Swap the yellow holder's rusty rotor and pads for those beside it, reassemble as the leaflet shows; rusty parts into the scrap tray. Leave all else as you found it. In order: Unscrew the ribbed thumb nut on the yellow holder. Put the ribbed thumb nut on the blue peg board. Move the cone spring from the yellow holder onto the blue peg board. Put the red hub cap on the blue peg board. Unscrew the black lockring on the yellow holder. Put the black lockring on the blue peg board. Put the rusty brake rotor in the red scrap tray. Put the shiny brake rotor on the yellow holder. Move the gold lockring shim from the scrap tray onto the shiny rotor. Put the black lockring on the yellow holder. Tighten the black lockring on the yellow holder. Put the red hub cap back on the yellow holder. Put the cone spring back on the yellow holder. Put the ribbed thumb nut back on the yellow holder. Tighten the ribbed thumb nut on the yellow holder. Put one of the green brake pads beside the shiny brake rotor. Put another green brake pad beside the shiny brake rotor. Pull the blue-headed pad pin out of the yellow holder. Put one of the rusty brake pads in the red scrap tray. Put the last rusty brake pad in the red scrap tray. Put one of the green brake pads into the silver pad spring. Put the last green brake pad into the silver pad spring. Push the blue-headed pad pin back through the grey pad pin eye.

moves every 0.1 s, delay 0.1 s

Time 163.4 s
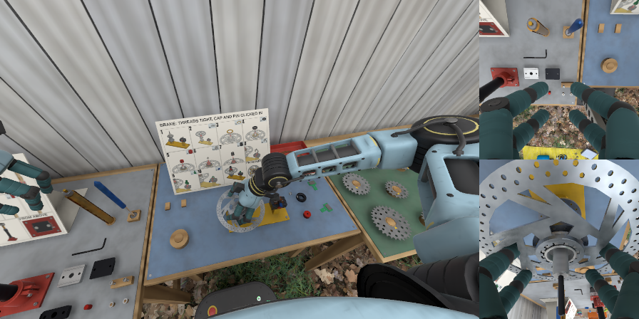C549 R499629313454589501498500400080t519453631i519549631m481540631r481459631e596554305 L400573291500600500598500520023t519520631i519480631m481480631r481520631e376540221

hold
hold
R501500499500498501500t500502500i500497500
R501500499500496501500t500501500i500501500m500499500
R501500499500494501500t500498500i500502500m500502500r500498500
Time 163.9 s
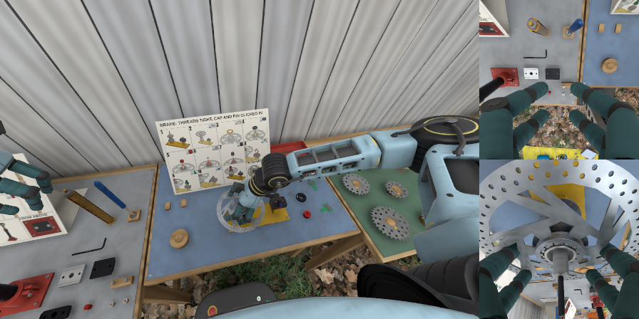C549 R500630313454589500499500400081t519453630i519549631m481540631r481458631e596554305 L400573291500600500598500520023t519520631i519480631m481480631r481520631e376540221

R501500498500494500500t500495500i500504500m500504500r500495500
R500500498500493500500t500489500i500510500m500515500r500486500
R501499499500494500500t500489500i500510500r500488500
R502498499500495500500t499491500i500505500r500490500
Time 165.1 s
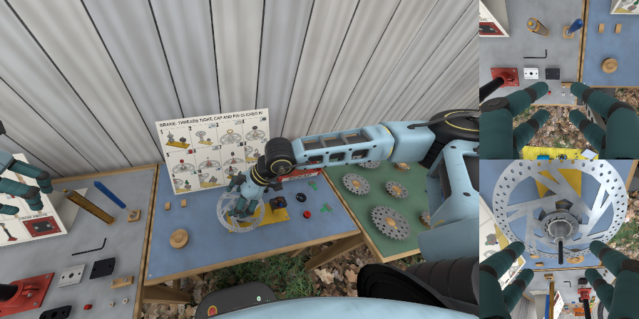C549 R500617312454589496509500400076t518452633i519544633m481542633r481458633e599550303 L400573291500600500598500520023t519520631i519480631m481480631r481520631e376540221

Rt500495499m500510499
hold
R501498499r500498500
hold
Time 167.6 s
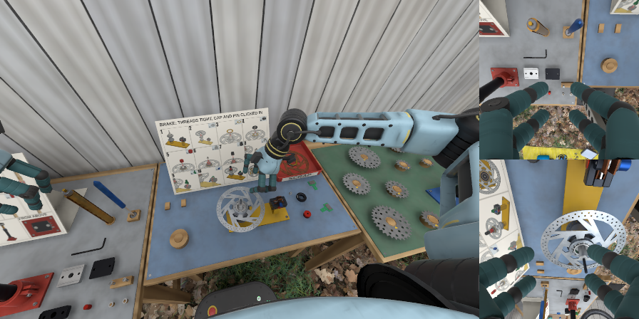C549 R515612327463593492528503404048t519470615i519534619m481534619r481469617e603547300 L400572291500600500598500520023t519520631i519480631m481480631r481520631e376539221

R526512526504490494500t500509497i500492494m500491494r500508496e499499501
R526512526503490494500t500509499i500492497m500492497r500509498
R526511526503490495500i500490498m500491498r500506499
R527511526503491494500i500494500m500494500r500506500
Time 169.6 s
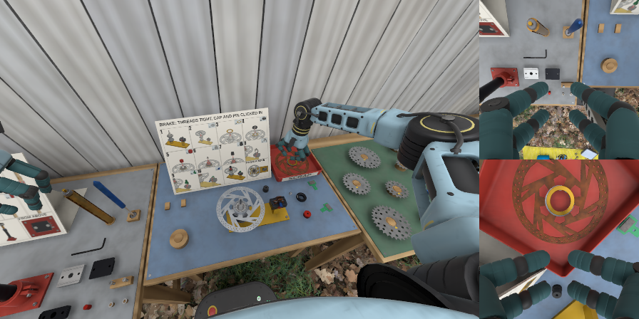C549 R557632370496600497576502435016t518484609i519516609m481516609r481484609e593554306 L400572290500600500598500520023t519520631i519480631m481480631r481520631e376540221

R514523513502495497500
R508526507502497498500
R504526503
R501524500
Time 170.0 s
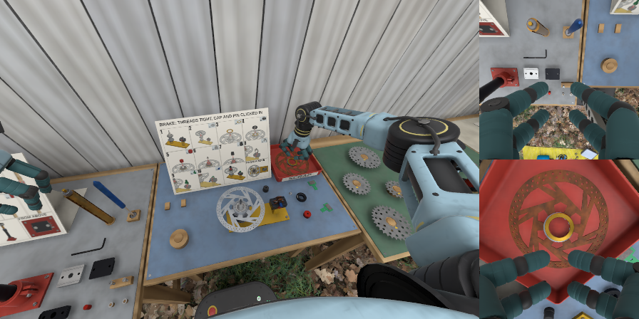C549 R563639375499600499580500440016t518484609i519516609m481516609r481484609e589558308 L400572290500600500598500520023t519520631i519480631m481480631r481520631e376540221

R500521499
R500514499
hold
hold
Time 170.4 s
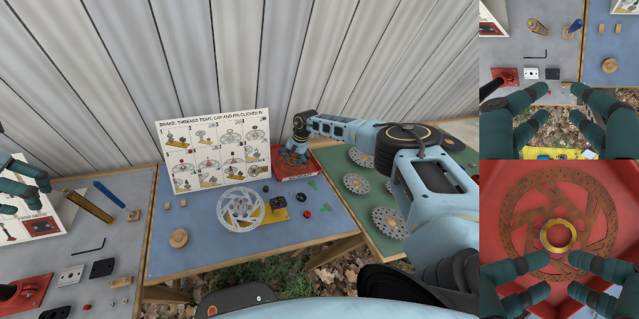C549 R563646376500600500580500441016t518484609i519516609m481516609r481484609e587561309 L400572290500600500598500520023t519520631i519480631m481480631r481520631e376540221

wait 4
R500500498
hold
hold
hold
R501506500
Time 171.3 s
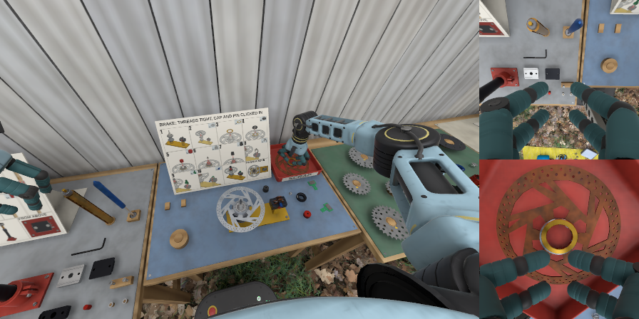C549 R563647376500600500580500441016t518484609i519516609m481516609r481484609e587562309 L400572290500600500598500520023t519520631i519480631m481480631r481520631e376539221

R502512501
R502518501
R502519502
R502517501
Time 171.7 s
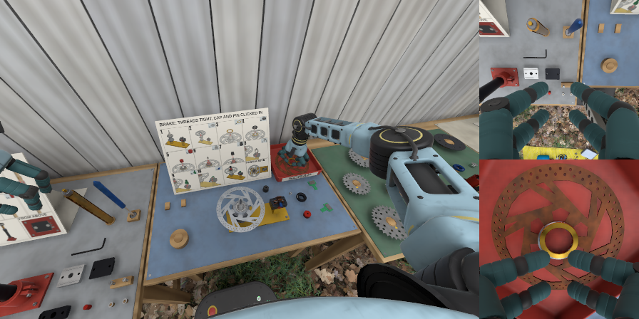C549 R563650376500600500580500440016t518484609i519516609m481516609r481484609e585564309 L400572290500600500598500520023t519520631i519480631m481480631r481520631e376539221

R501513500
R500508497
R498503496
R497501494e501496500
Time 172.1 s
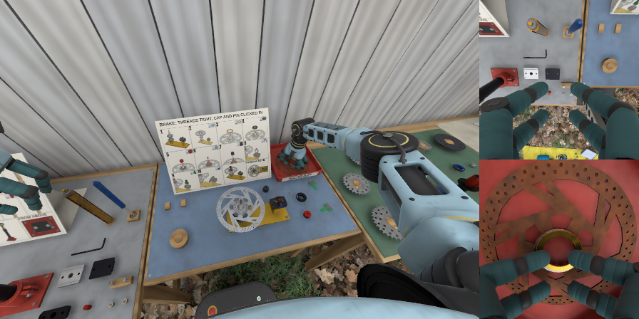C549 R564655376500600500580500440016t518484609i519516609m481516609r481484609e582567309 L400572290500600500598500520023t519520631i519480631m481480631r481520631e376540221

R496500492
R495500491t500499500
R494500490
Ri500501500
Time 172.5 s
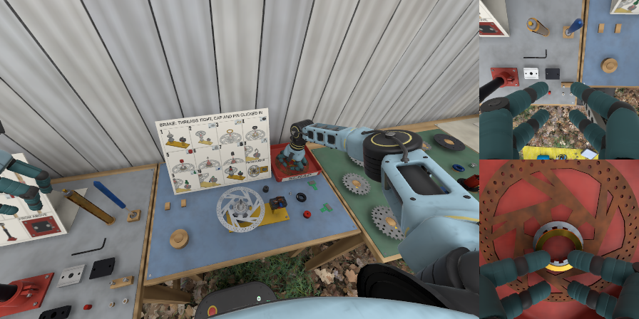C549 R562655375500600500580500440015t518484609i519516609m481516609r481484609e584566309 L400573290500600500598500520023t519520631i519480631m481480631r481520631e376540221

R498499495
R500495498
R500492498
R501492499
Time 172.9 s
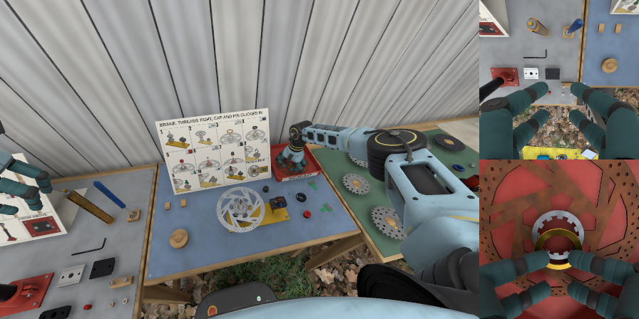C549 R561655373500600500580500440016t518484609i519516609m481516609r481484609e585565309 L400573290500600500598500520023t519520631i519480631m481480631r481520631e376540221

hold
R500497499
hold
R500499499
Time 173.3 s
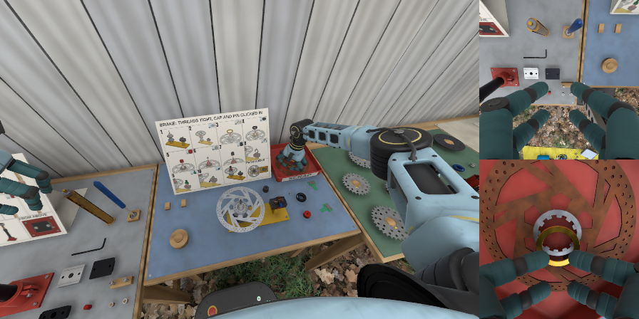C549 R561653373500600500580500440016t518484609i519516609m481516609r481484609e586564309 L400573290500600500598500520023t519520631i519480631m481480631r481520631e376540221

hold
Rt500490502i500510502m500511502r500490502
Rt500489503i500511503m500511503r500489503
hold
Rm500505501
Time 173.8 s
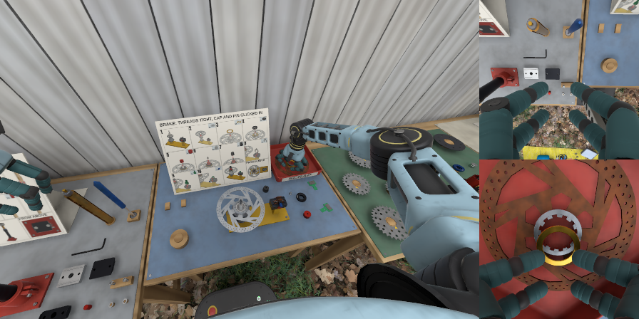C549 R561653373500600500580500440029t518477611i519522610m481522611r481478611e586564309 L400573290500600500598500520023t519520631i519480631m481480631r481520631e376540221

hold
Rr500499500
R501500500m500501500
R501503501
R501505502
R501506501
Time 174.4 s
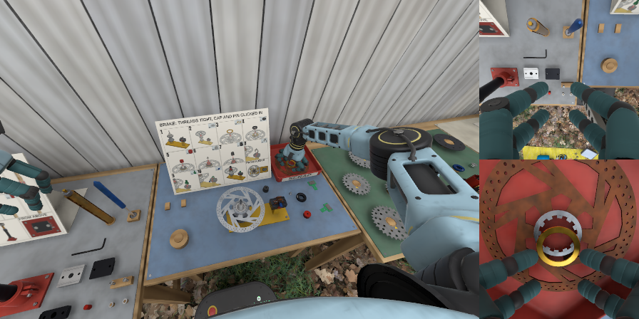C549 R561654373500600500580500441038t518473612i519527612m481527612r481473612e585564309 L400573290500600500598500520023t519520631i519480631m481480631r481520631e376540221

R501506500
hold
R500502499
hold
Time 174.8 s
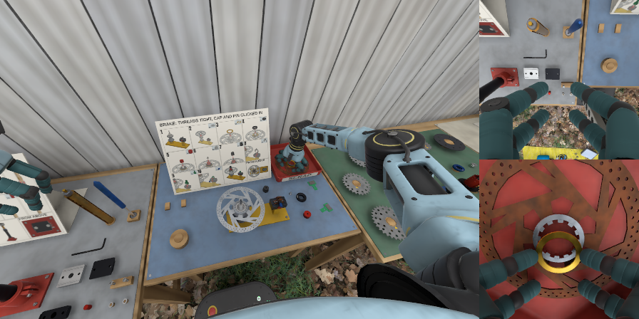C549 R562656374500600500580500440038t518473612i519527612m481527612r481473612e584565309 L400573290500600500598500520023t519520631i519480631m481480631r481520631e376540221

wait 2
Rm500497498r500502498
hold
Rr500502498
Rm500497498r500503498
Rm500497499r500503499
Rm500496499r500504499
Rt500501499i500498499m500499499r500501499
Rt500503498i500495498m500497498r500503498
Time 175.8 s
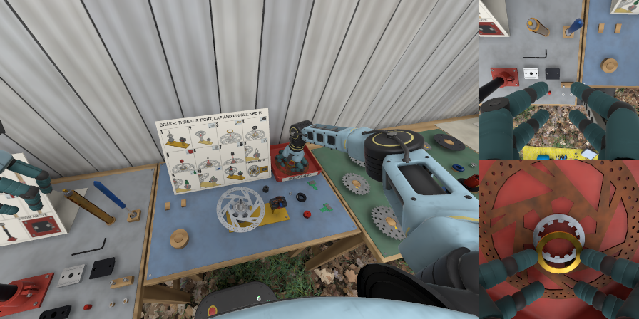C549 R561656374500600500580500440038t518473612i519527612m481522609r481477609e584565309 L400573290500600500598500520023t519520631i519480631m481480631r481520631e376540221

hold
Rt500504498i500494497m500496498r500504498
hold
R501500499m500497499r500503499
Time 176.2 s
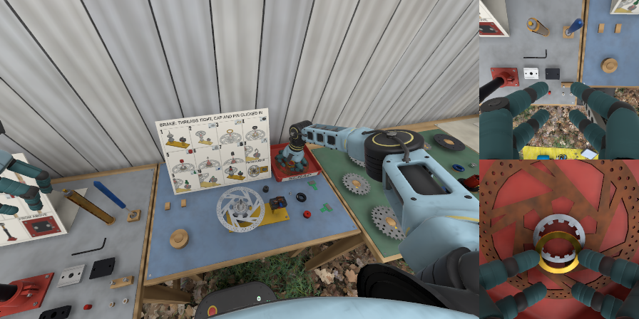C549 R561656374500600500580500440033t518475610i519524610m481519607r481480607e584565309 L400573290500600500598500520023t519520631i519480631m481480631r481520631e376540221

Rt500503498i500495497m500495499r500505499
Rt500504498i500494497m500495499r500505499
Ri500493497m500495499r500505499
Rt500505498i500493497m500496499r500504499
Rm500498500r500502500
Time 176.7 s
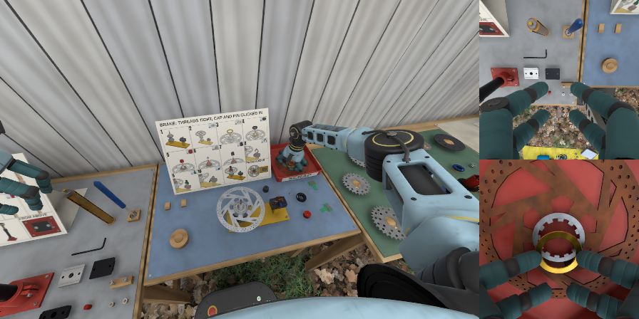C549 R562656374500600500580500440031t518476609i519523609m481514606r481485606e584565309 L400573290500600500598500520023t519520631i519480631m481480631r481520631e376540221

hold
hold
R501499499i500494498m500500501
Rt500504499m500501501r500499501
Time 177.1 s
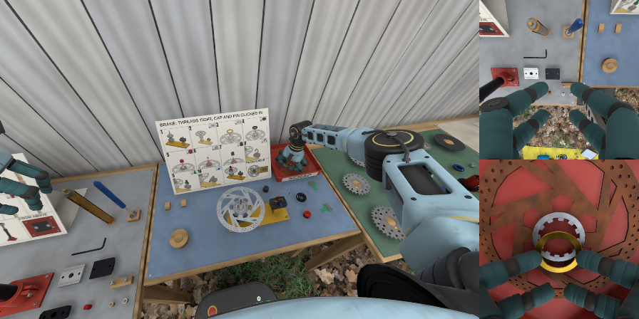C549 R562656374500600500580500440030t519477609i519523609m481512606r481487606e584565309 L400573290500600500598500520023t519520631i519480631m481480631r481520631e376540221

R501498499t500503500i500496499m500502502r500498502
R500497499
R500495499r500498501
R500493499t500501499i500498499m500507501r500494501
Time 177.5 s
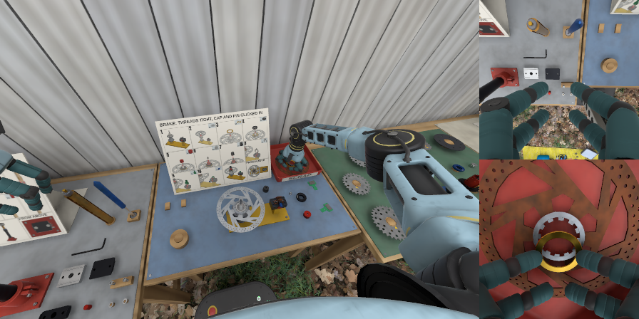C549 R562655374500600500580500441030t519477610i519523609m481514607r481486607e584565309 L400573290500600500598500520023t519520631i519480631m481480631r481520631e376540221

R501491499m500506501
R501491499
R501493499t500502499i500496499m500501500r500499500
Rt500504499i500494498m500497499r500503499
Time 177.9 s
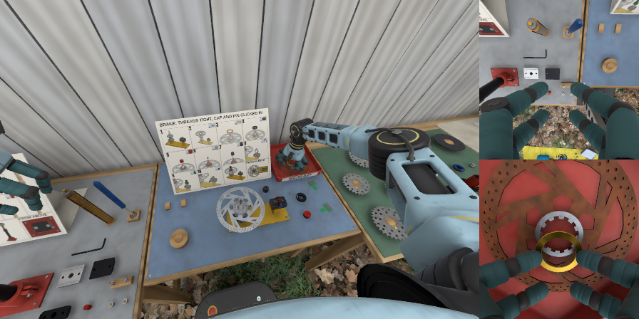C549 R562653374500600500580500440030t519477609i519523609m481519608r481481608e585564309 L400573290500600500598500520023t519520631i519480631m481480631r481520631e376540221

Rt500506497i500491496m500494497r500506497
hold
hold
R500484499t500505498i500493496m500501500r500499500
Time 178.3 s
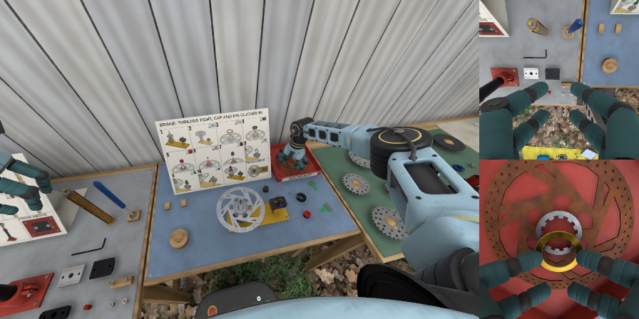C549 R562652374500600500580500440030t519477609i519523610m481515607r481485607e585563309 L400573290500600500598500520023t519520631i519480631m481480631r481520631e376540221

R498468497t500504498i500494497m500502501r500498501
R489455486500499500500t500503499i500495498m500504502r500497502
R477451471500498500500r500497502
R463456455500497500500
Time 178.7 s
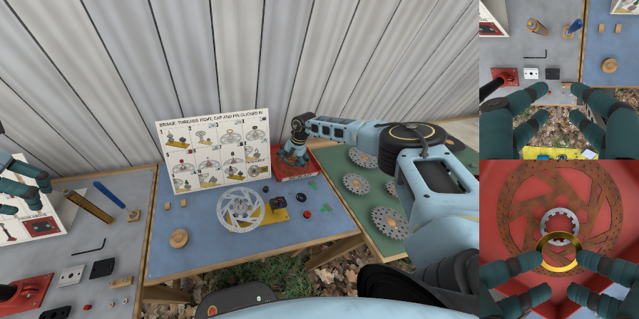C549 R561645373500600500580500441030t519477609i519523610m481516607r481484607e589559308 L400573290500600500598500520023t519520631i519480631m481480631r481520631e376540221

R453464444499497500500
R447471438499497501500
R444474436499496501500i500494497m500499499r500501499e503484498
R444474435499496501500e496485502
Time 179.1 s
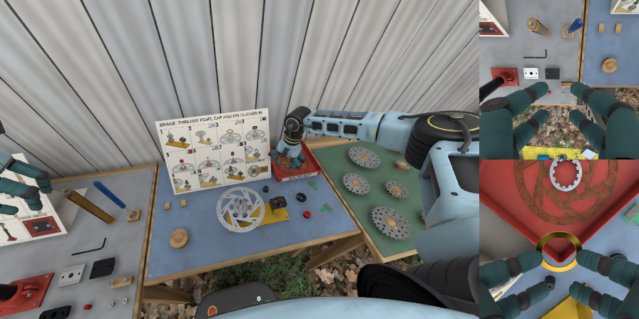C549 R547632358500600501582500443030t519477609i519523610m481518608r481482608e596551305 L400573290500600500598500520023t519520631i519480631m481480631r481520631e376540221

R444474434498496500500t500504498e489485506
R444475434498496500500m500499500e483486509
R444475434498496500500e476487512
R444475434499496500500e470487514
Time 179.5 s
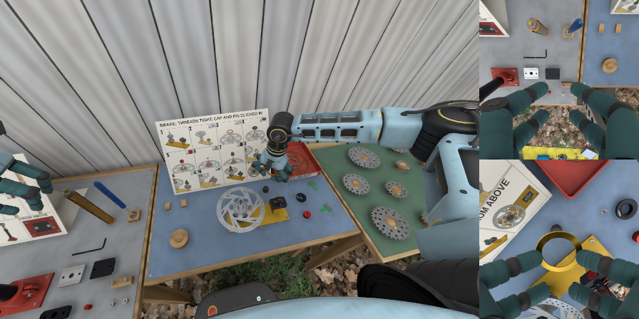C549 R529624338500600501585500447030t519478609i519523610m481517607r481483607e595546306 L400573290500600500598500520023t519520631i519480631m481480631r481520631e376540221

R444476434499496500500e464486515
R446480436499496501500
R450488441t500503498
R465506457499498501500m500501500
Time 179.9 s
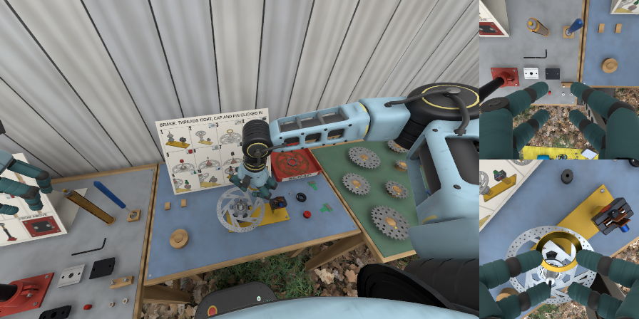C549 R511616318500600501587500451030t519478609i519523610m481516607r481483607e584541310 L400573291500600500598500520023t519520631i519480631m481480631r481520631e376539221

R481523475
R493534489
R499535496499499501500t500504499m500499500
R501529498t500504498i500493496r500501499
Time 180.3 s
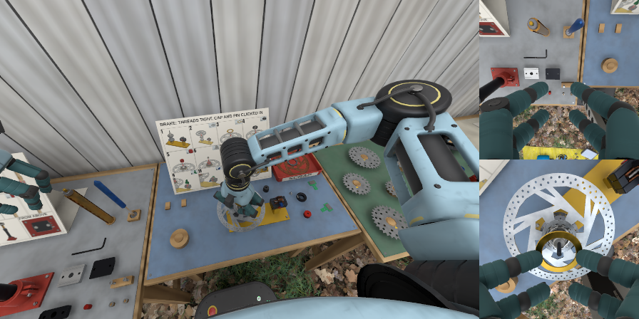C549 R502621308500600501588500452030t519477609i519523610m481517607r481483607e575543314 L400572291500600500598500520023t519520631i519480631m481480631r481520631e376539222

R501521498m500498499
R501513498500500500500r500501500
Ri500493497
Rm500501501r500500501
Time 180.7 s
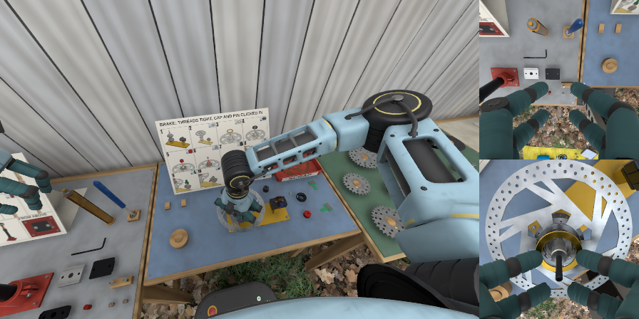C549 R502629308500600500588500453030t519478609i519523610m481516607r481484606e573547314 L400572290500600500598500520023t519520631i519480631m481480631r481520631e376539221

Ri500494497m500501501
Rt500503499r500499501
Rm500501501
R501500500i500495498
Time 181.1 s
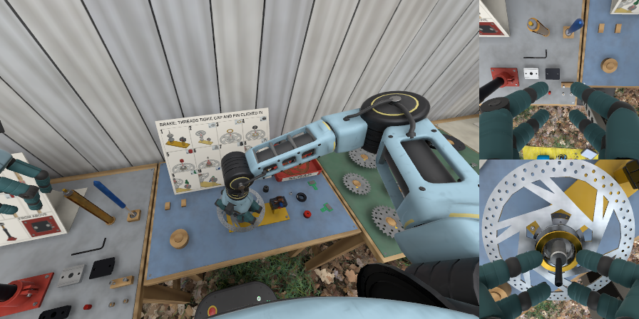C549 R502630307500600500588500452030t519478609i519523610m481516607r481484607e573548314 L400572291500600500598500520023t519520631i519480631m481480631r481520631e376539221

R501502501
R501503501m500501500r500499500
R501503501
R501503500t500502499m500502500
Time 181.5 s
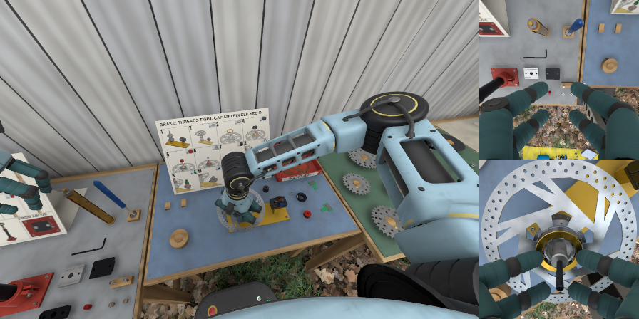C549 R502630308500600500588500452030t519478609i519523610m481517608r481483608e573548314 L400572291500600500598500520023t519520631i519480631m481480631r481520631e376539221

Rm500501500r500499500
hold
R501500500t500503498i500494497m500499499r500501499
Rt500504498m500498499
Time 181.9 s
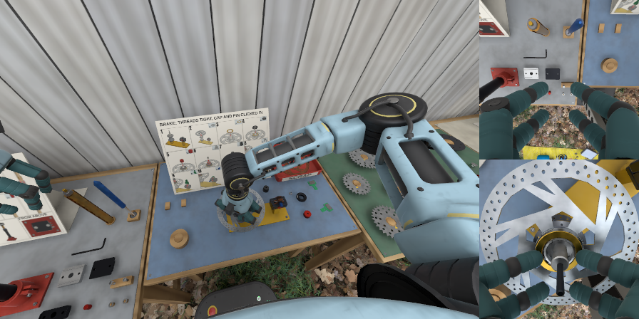C549 R502631308500600500588500452030t519477609i519523610m481518608r481482608e573549314 L400572291500600500598500520023t519520631i519480631m481480631r481520631e376539221

R501500499i500493496r500502499
Rm500498499r500502499
hold
hold
R502500499i500493497
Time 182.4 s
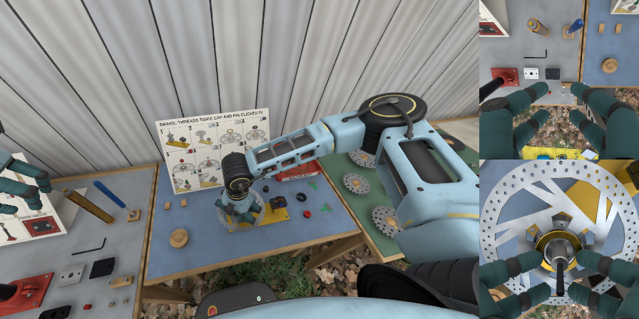C549 R502631308500600500588500452030t519478609i519523610m481516607r481484606e573549314 L400572291500600500598500520023t519520631i519480631m481480631r481520631e376539221

Ri500494497m500501501r500499501
R501500500
Rt500503499
hold
Ri500495498
Rm500501500r500499500
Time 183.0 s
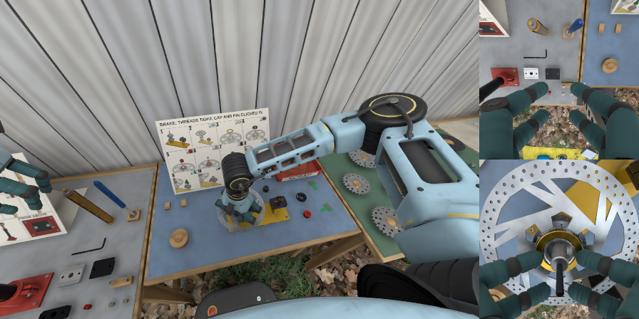C549 R502631308500600500588500452030t519478609i519523610m481517607r481484607e573549314 L400572291500600500598500520023t519520631i519480631m481480631r481520631e376539222

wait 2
Rt500502499i500496498m500501501r500498501
Rt500500499i500498499m500504502r500496502
Rt500498500i500501499m500507502r500493502
Rt500497501i500502500m500508502r500493502
R501499499t500496501
Ri500502501
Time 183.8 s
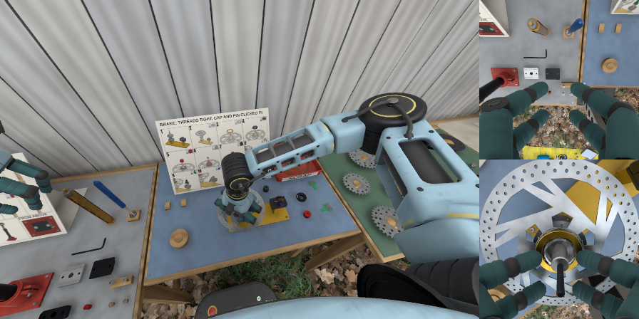C549 R502631308500600500588500452032t519476609i519524609m481522609r481478609e573549314 L400572291500600500598500520023t519520631i519480631m481480631r481520631e376539222

hold
Rt500499500i500501500r500499500
Rt500500501
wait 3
R501497499t500500499
R501493499
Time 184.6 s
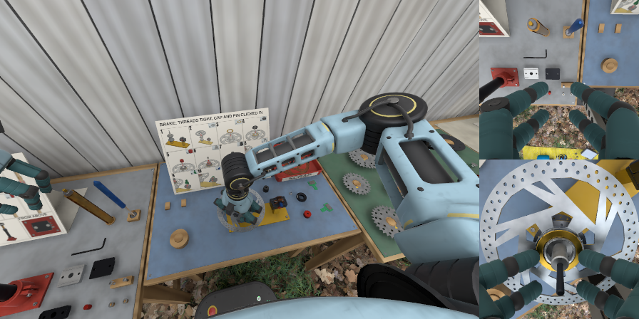C549 R502631308500600500588500452035t519474611i519526610m481526610r481474610e573549314 L400572291500600500598500520023t519520631i519480631m481480631r481520631e376539221

R501485499
R501474500
R501465499e506481498
R501460499e506479497
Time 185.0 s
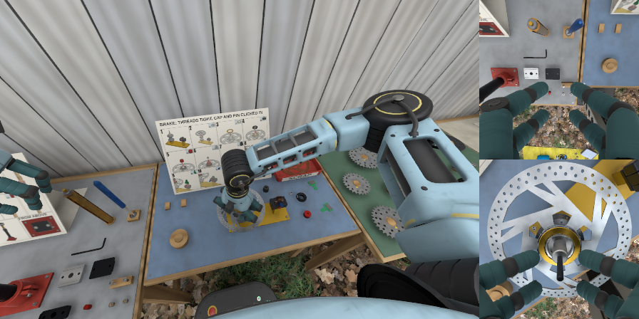C549 R502627308500600500588500452035t519475610i519526610m481526610r481474610e574547314 L400572291500600500598500520023t519520631i519480631m481480631r481520631e376539221

R501465499e505482497
R501478499e503489498
hold
hold
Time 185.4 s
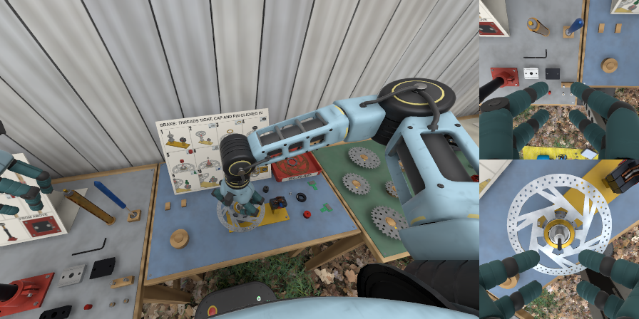C549 R502616308500600500588500452035t519475610i519526610m481526610r481474610e575541313 L400573291500600500598500520023t519520631i519480631m481480631r481520631e376540221

hold
hold
Rt500498503i500502503m500502503r500498503
Rt500489512i500510512m500510512r500490512
Rt500476520i500525520m500525520r500475520
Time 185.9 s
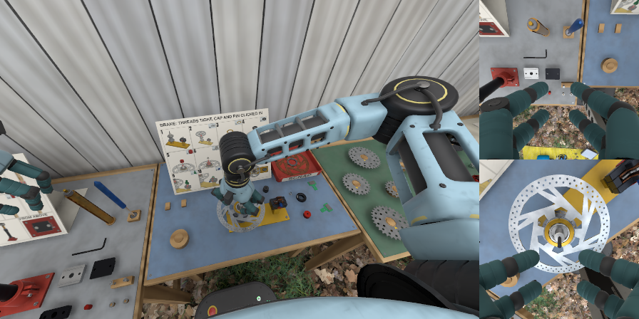C549 R502616308500600500588500452037t519473611i519527611m481527611r481473611e575541313 L400573291500600500598500520023t519520631i519480631m481480631r481520631e376540221

Rt500468518i500534518m500534518r500466518
Rt500470510i500530511m500530511r500470511
Ri500517504m500517504r500483504
Ri500510500m500510500r500490500
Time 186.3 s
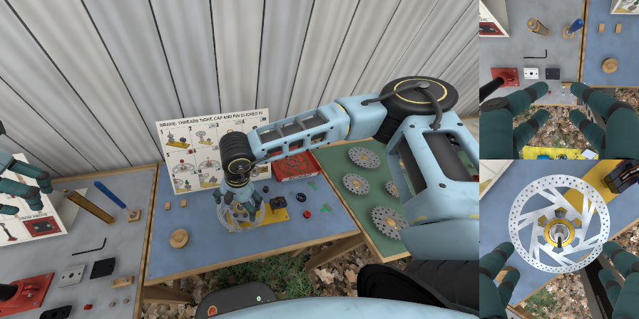C549 R502616308500600500588500452105t519439631i519560631m481560631r481441631e575541313 L400573291500600500598500520023t519520631i519480631m481480631r481520631e376540221

hold
Ri500503500r500497500
R506494501500498500500t500512500i500487500m500488500r500513500
R516485504500496500500i500487500r500513500
R529481509500492500500t500511500m500488500
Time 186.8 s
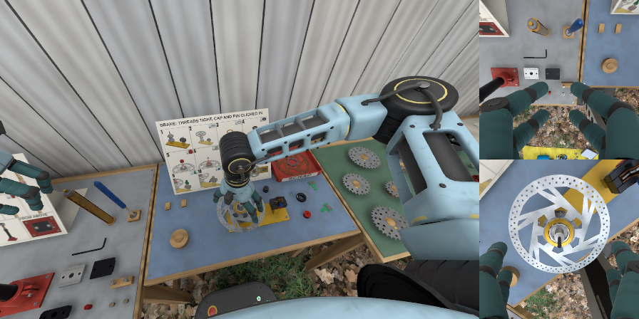C549 R502615308500600500588500453112t518436632i519564631m481564631r481436631e576541313 L400573291500600500598500520023t519520631i519480631m481480631r481520631e376540221

R542485513500488500500t500510499i500490499m500489499r500510499
R550492515500485500500t500511500i500488500m500489500r500512500
R555497517500483500500t500511500i500488500m500489500r500512500
R556499518500483500500t500512500i500487500m500488500r500513500
